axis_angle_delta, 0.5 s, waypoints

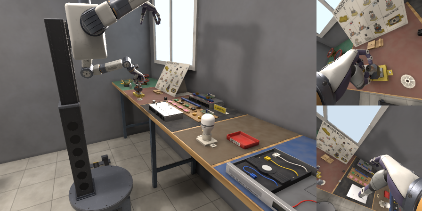R 449 47 1373, 0 0 -100, 100 0 0, 96, tips 15 -12 123, 21 106 124, 4 106 125, -13 107 122, -28 104 102. L 432 304 910, 0 1 -100, -92 -39 0, 5, tips 5 -32 106, 30 -61 108, 6 -44 70, -10 -41 62, -21 -41 55. Camera -48 -1210 1237, 38 87 -31, 91 -40 -3

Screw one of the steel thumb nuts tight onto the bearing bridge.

right position: 0.0 0.0 0.0
left position: 0.0 0.0 0.1; gripper: 1.1; thumb: 1.4 0.3 0.0; index: -1.2 -0.4 0.0; middle: 0.0 0.0 -0.1; ring: 0.0 0.0 -0.1; little: 0.0 0.0 -0.1
